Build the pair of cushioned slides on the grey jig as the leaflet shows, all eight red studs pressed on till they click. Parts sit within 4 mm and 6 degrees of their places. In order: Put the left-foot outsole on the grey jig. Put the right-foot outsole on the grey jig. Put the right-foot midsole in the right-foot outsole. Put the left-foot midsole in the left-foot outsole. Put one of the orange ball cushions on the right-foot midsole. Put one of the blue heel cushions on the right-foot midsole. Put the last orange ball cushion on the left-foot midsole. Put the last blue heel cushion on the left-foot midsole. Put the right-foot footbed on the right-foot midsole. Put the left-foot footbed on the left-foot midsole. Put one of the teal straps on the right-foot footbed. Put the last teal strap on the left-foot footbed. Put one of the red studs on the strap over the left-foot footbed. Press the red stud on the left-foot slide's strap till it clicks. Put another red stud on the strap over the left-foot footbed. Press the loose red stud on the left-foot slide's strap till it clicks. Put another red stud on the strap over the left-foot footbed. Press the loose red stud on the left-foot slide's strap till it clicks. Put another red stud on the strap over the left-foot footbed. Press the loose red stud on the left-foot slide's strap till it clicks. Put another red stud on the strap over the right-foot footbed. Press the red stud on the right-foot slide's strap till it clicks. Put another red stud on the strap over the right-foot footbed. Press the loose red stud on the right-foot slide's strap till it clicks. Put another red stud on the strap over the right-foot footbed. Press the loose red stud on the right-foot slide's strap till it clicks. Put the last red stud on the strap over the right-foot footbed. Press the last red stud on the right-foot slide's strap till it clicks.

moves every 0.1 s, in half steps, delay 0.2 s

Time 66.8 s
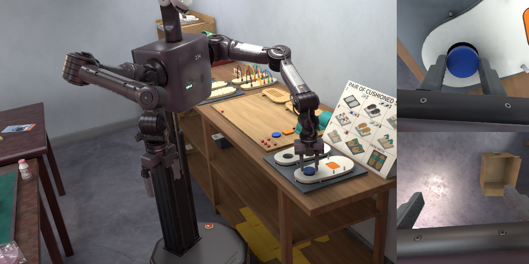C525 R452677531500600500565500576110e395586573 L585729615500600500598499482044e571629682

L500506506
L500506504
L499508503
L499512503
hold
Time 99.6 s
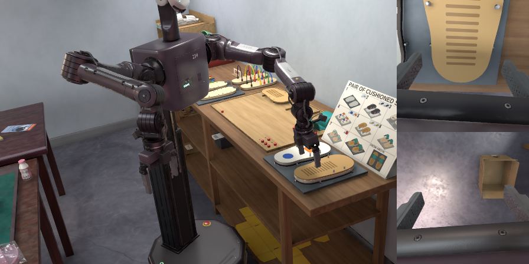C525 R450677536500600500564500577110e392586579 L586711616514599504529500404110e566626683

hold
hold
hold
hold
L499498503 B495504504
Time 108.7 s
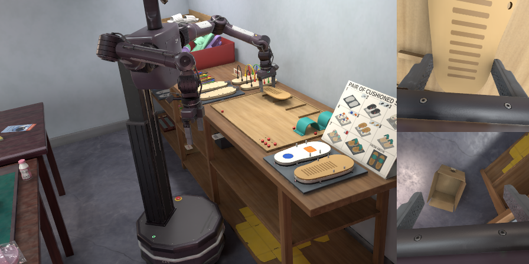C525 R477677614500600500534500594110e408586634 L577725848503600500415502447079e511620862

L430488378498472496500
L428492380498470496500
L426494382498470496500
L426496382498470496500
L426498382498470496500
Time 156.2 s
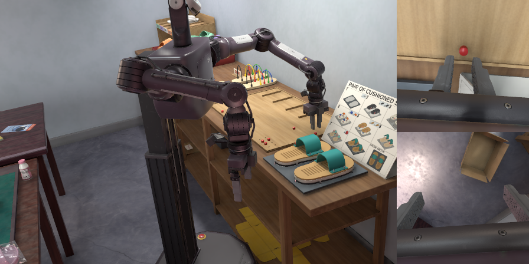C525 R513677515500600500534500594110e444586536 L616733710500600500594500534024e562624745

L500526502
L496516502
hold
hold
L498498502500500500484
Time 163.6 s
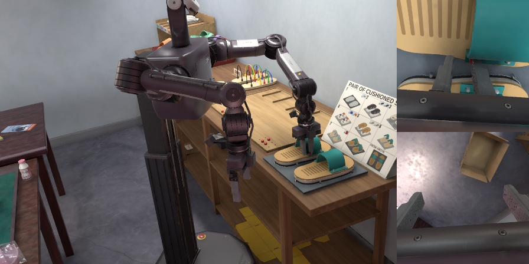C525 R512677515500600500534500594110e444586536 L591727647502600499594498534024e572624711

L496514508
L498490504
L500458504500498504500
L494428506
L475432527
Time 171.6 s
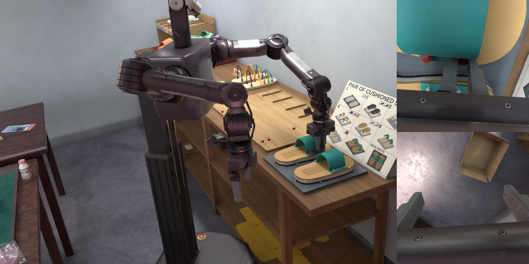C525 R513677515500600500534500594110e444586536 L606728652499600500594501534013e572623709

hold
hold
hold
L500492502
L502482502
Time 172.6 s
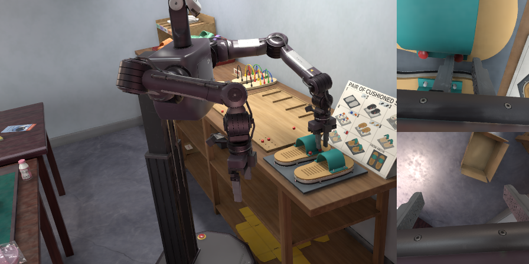C525 R513677515500600500534500594110e444586536 L609726653499600500594501535024e572623708

L492532510
L490538512
hold
hold
hold
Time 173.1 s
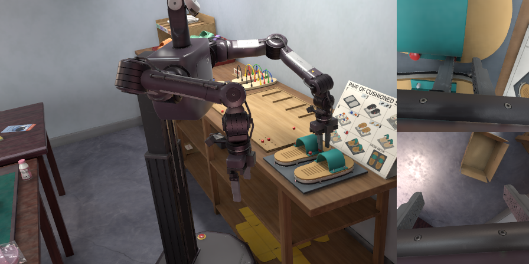C525 R512677515500600500534500594110e444586536 L610727654500600499594500535024e572624708

hold
L494514508
L496490504
L498460502
L494432504500502498500
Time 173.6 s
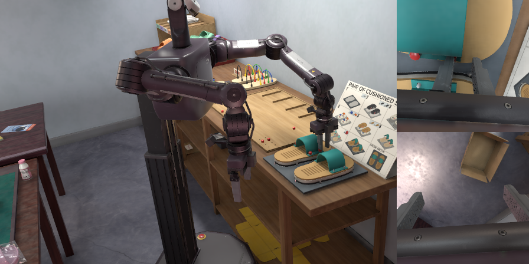C525 R513678515500600500534500594110e444587536 L610727654498600500594502535024e572623708

L475432525500508498500
L455450547500512498500
L436474572500518500500e485472587
L425492590500522502500
L417504597500524502500
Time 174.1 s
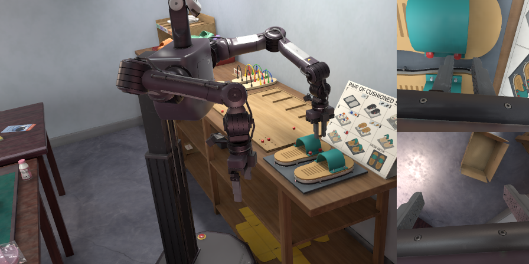C525 R512677515500600500534500594110e444586536 L604713660500600500596500528024e570614724

L413512597500524500500
L415516593500524500500
L415522593500526500500e445506588
L415526593500524500500
L419532591500524502500
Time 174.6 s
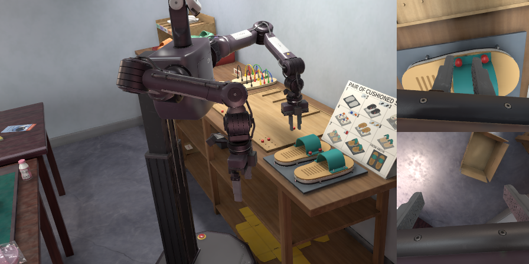C525 R513677515500600500534500594110e444586536 L581716686500600500600500506024e557615752

L423540587500522502500
L430546576500520500500e420534565
L452546556500514500500e443528538
L475540531502506500500e480516511
L490524510502502500500
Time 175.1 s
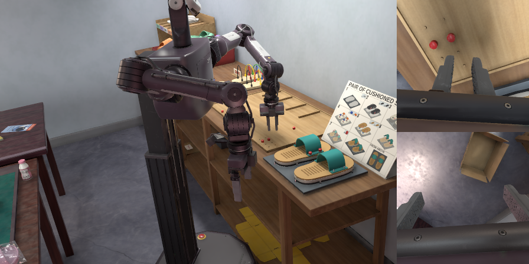C525 R513677516500600500534500594110e444586536 L560726709500600500599500485024e537622771

hold
hold
hold
hold
hold
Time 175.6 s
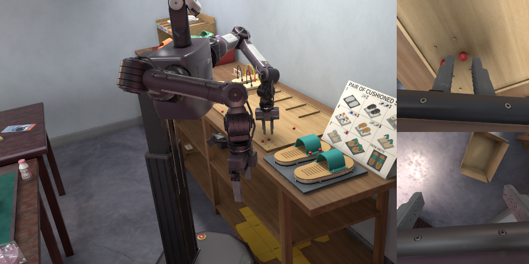C525 R513677515500600500534500594110e444586536 L559730711500600500599500483024e537623771

hold
L500500498
hold
hold
hold
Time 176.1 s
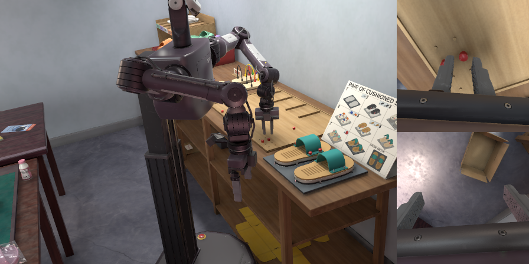C525 R513677515500600500534500594110e444586536 L559730711500600500599500483024e537623771

L498516502
L498532502498502498500
L500534502
L500528502
L498516502500500500500
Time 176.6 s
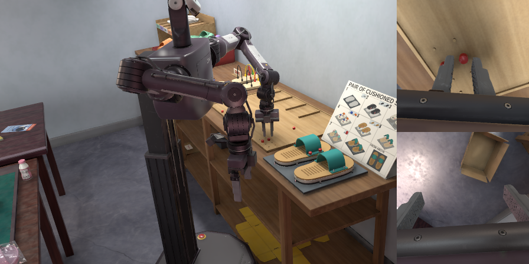C525 R513677515500600500534500594110e444586536 L559736711500600500598500482024e539624770

hold
hold
L498498500500500500484
hold
hold
L500500502
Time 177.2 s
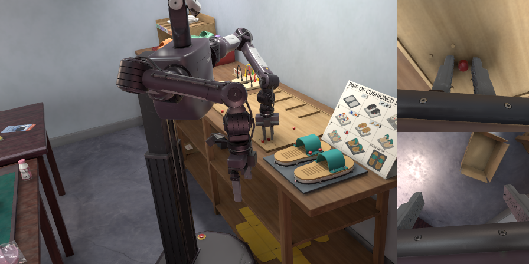C525 R513677515500600500534500594110e444586536 L559738711500600500598500482024e540625769

hold
hold
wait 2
L500464496
L506428486500498500500
L521412457500490500500
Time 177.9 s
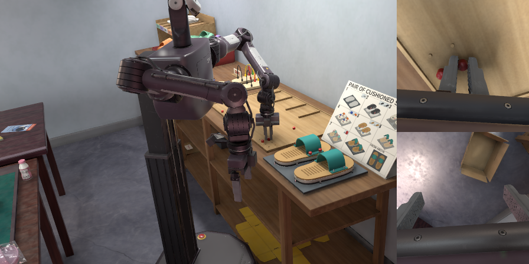C525 R513677515500600500534500594110e444586536 L559737711500600500598500482013e539624770

L538414427500484500500
L551428402502480500500
L558448388502478500500
L562464380500478500500e591482393
L560474380498476500500e578488385
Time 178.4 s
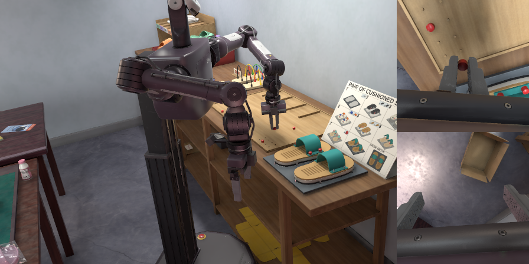C525 R513677516500600500534500594110e444586536 L569716693501600500600499495013e554620756

Re504500498 L560484380498476500500e566480376
L560496380498476500500e552482370
Re504504500 L562506382500476498500e538500369
L562514382500476498500e528514369
L557532390498478498500
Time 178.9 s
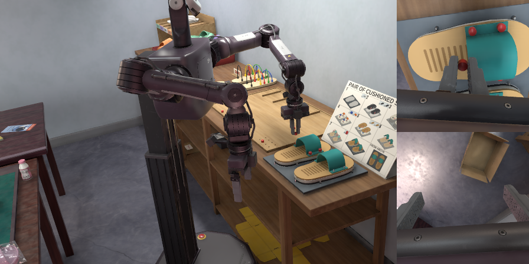C525 R513678515500600500534500594110e444587536 L586712659500600500598500518013e571617722

L547550408498482498500
L528556445498488498500
L511556482
L502536502
L498512506500500500500
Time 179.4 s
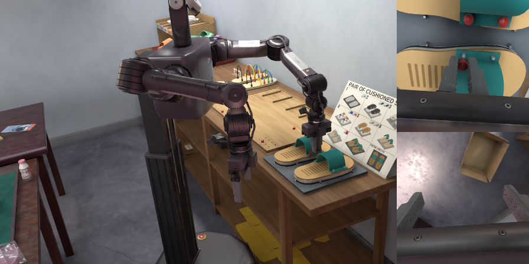C525 R513678515500600500534500594110e444586536 L598723635500600500594500534013e572625698

hold
hold
L498500502
L498504504500502502500
L498510506
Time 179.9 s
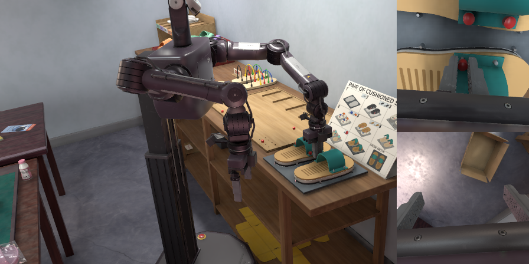C525 R513677515500600500534500594110e444586536 L599726635500600500594500534013e571626697

L498514504500500500500
L498510502
hold
hold
hold
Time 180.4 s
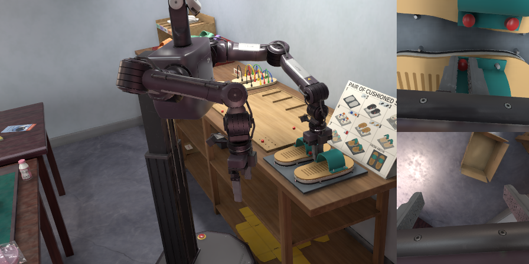C525 R513677515500600500534500594110e444586536 L599729635500600500594500534013e571628697

L498500504500500500511
hold
hold
hold
L498496502
L496486502
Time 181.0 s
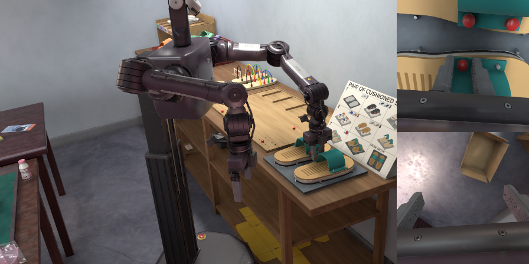C525 R513677515500600500534500594110e444586536 L599729635500600501594500534024e571628697

L492476500
L484482497
L476494495
L480508499
L490516504
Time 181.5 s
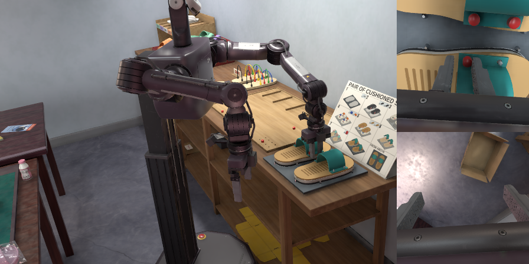C525 R513677515500600500534500594110e444586536 L595726634500600500594500534024e572626698

L492526510
L490536512
L490538512e498512490
Le498512488
hold
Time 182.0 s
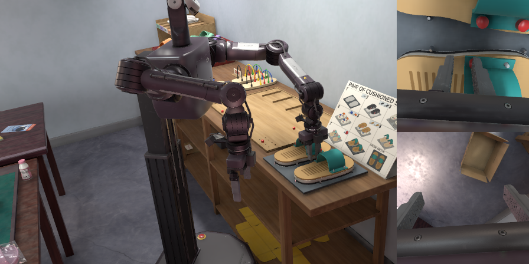C525 R512677515500600500534500594110e444586536 L595727634503600499594497534024e572627698

hold
L494514508
L498490504
L498460504
L496432508
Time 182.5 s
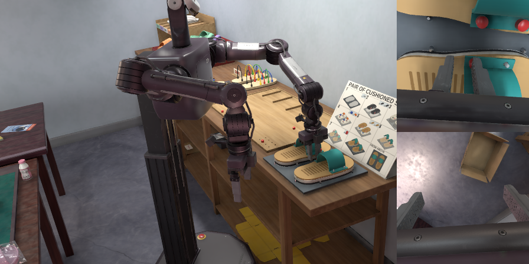C525 R513678515500600500534500594110e444586536 L595727634501600501594499534024e572626698

L491434540e505452538
L490452576e502454566
L493472610e497468598
L492488630e488482612
L492498638e476490617
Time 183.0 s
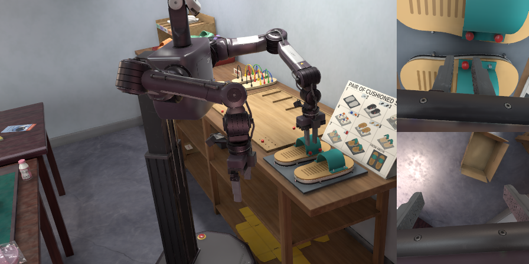C525 R512677515500600500534500594110e444586536 L593713649500600500594500534024e572616714

L490504638e466494613
L488506638
L488508638
L490512638
L490516638
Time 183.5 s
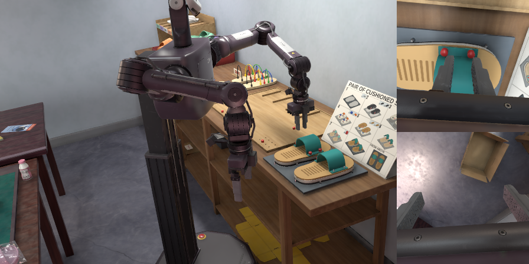C525 R513677515500600500534500594110e444586536 L591714687500600500594500534024e561615747

L490518638
L490520636
L490522634
L490528634
L490532632
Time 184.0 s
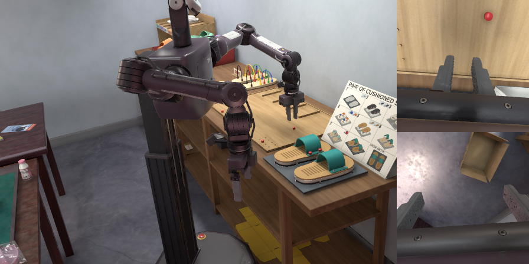C525 R513677516500600500534500594110e444586536 L589719725500600500594500534024e539619770

L492536624
L493540594
L494538562
L497522530
hold
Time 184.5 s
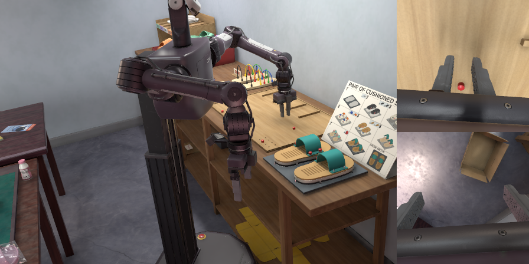C525 R513677516500600500534500594110e444586536 L587730754499600500594501534024e528622776

hold
hold
hold
hold
hold
L498498498
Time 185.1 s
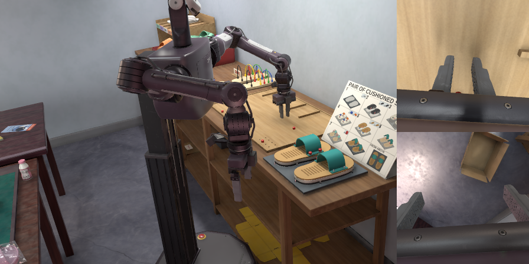C525 R513677516500600500534500594110e444586536 L587730755500600500594500534024e528622776

hold
hold
hold
B503497500
B511487500
B521474500
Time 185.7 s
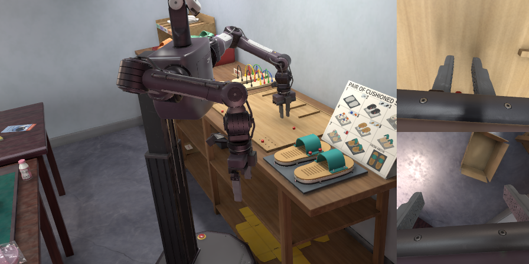C525 R513677515500600500534500594110e444586535 L587730754500600500594500534024e528622775

B527466500
B528466500
B522473500
B512485500
hold
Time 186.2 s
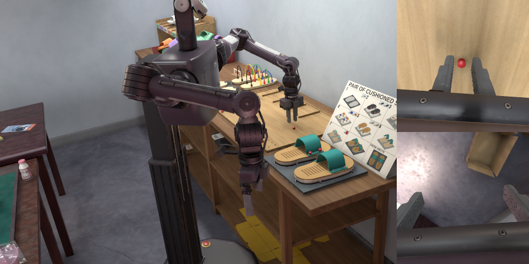C525 R520679494499600501534499594110e451586516 L595730732499600501594500534024e535622756

hold
hold
hold
hold
hold
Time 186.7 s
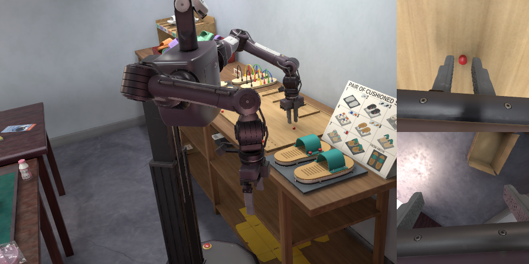C525 R520676497500600500534500594110e451586515 L594731735500600500594500534024e535622756

hold
hold
hold
L498502502
L498516502
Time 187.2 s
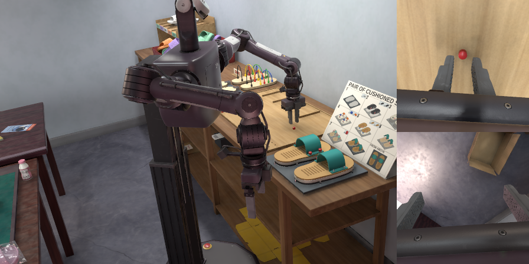C525 R520677495500600500534500594110e451586515 L594730734500600500594500534024e535622755

L494530506
L494534506
L496530502
L498516502
L498504500
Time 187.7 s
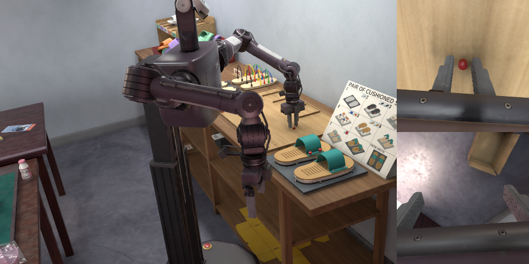C525 R520677495500600500534500594110e451586515 L594737735499600500594500534024e538623754

hold
L496498500500500500484
hold
hold
hold
hold
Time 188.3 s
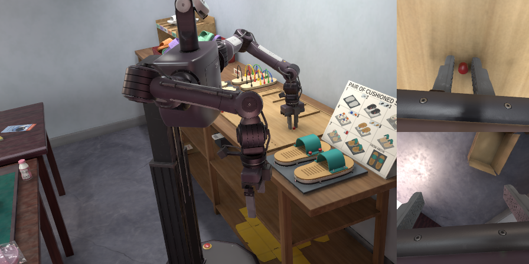C525 R520677495500600500534500594110e451586515 L593738735500600500594500534013e538623754

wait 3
L498466494
L497432484
L496416452
L493418416
L497432392500500500500
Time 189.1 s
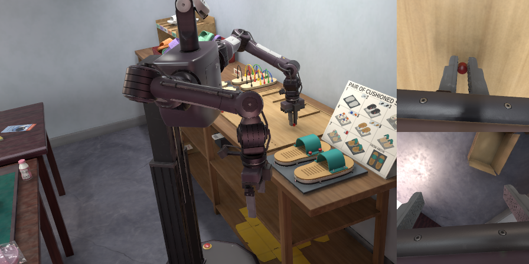C525 R520677495500600500534500594110e451586515 L593729732500600500594500534013e533622756

L500448378
L506462372
L510472370
L514482369
L520488371
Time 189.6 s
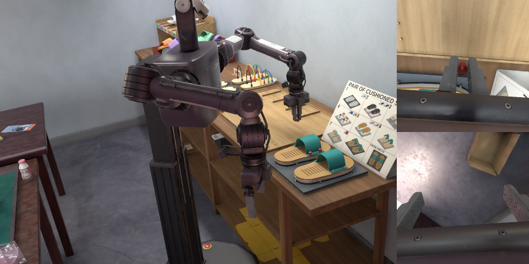C525 R520677495500600500534500594110e451586515 L594713700500600500594500534013e548620748

L524496371e587492411
L530502371e583494401
L536510375498500498500e571504390
L538520377e562510386
L539532391
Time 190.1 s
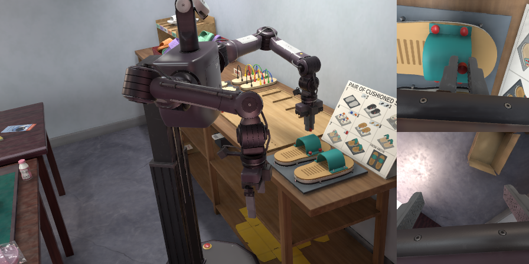C525 R520677495500600500534500594110e451587515 L601712664500600500594500534013e570619723

L535544409
L522554447
L509550482
L502530502
hold
